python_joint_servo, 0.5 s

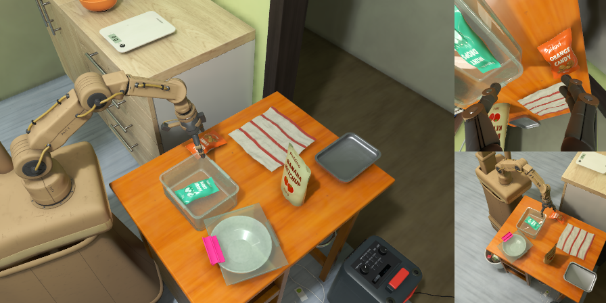R joints -6 49 70 -19 56 -83, 505 32 895, 24 -3 -97, 24 97 3, 89, tips 0 -52 122, 10 52 123, -10 51 123. Torso joints 420. Camera 291 -746 1773, 24 61 -76, 93 -37 -1
arm.servo_j([-0.097, 0.848, 1.216, -0.333, 0.977, -1.446])
arm.gripper.move(0.089)
arm.move_thumb(0.000, -0.052, 0.122)
arm.move_index(0.010, 0.052, 0.123)
arm.move_middle(-0.010, 0.051, 0.123)
torso.move(0.420)

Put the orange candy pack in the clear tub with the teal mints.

arm.servo_j([-0.176, 1.020, 1.024, -0.236, 0.963, -1.781])
arm.move_middle(-0.010, 0.052, 0.123)
